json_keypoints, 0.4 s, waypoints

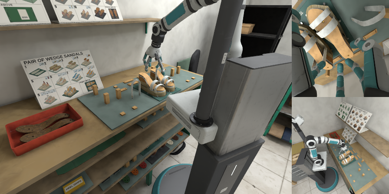R 506 150 194, 24 9 -97, 90 34 26, 93, tips 0 -119 127, 49 -15 146, 13 18 146, -14 18 147, -49 -16 146. Base. Camera -402 577 543, 79 -35 -51, -39 -92 2
{"arm": {"points": [476.8, 139.0, 310.0, 455.2, 130.2, 179.4, 557.1, 168.9, 208.7], "thumb": [0.0, -118.9, 126.9], "index": [48.5, -15.4, 146.5], "middle": [12.8, 17.6, 146.2], "ring": [-13.5, 18.2, 146.7], "little": [-48.7, -15.9, 146.4]}, "base": [0.0, 0.0, 0.000]}

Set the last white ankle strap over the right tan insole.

{"arm": {"points": [430.3, 269.9, 295.9, 408.6, 261.9, 165.4, 510.4, 300.6, 194.8], "index": [48.6, -15.4, 146.4], "middle": [12.8, 17.7, 146.1], "ring": [-13.7, 18.0, 146.3], "little": [-49.1, -16.1, 146.7]}}
